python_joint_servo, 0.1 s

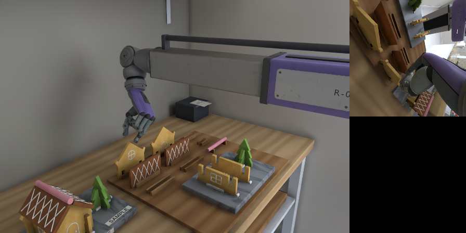R joints 0 90 302 21 -111 162, 783 75 139, 24 52 -82, -93 -12 -35, 10, tips 15 27 122, 15 68 123, 6 36 87, -9 31 79, -18 32 70. Torso joints 695. Base. Camera 187 601 506, 59 -72 -37, -78 -63 -2
arm.servo_j([0.004, 1.565, 0.302, 0.371, -1.943, 2.827])
arm.gripper.move(0.010)
arm.move_thumb(0.015, 0.027, 0.122)
arm.move_index(0.015, 0.068, 0.123)
arm.move_middle(0.006, 0.036, 0.087)
arm.move_ring(-0.009, 0.031, 0.079)
arm.move_little(-0.018, 0.032, 0.070)
torso.move(0.695)
base.move(0.000, 0.000, 0.000)

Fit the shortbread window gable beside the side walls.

arm.servo_j([0.026, 1.553, 0.312, 0.480, -1.947, 2.908])
arm.move_thumb(0.016, 0.027, 0.122)
arm.move_index(0.015, 0.067, 0.123)
arm.move_middle(0.006, 0.036, 0.086)
arm.move_ring(-0.009, 0.031, 0.078)
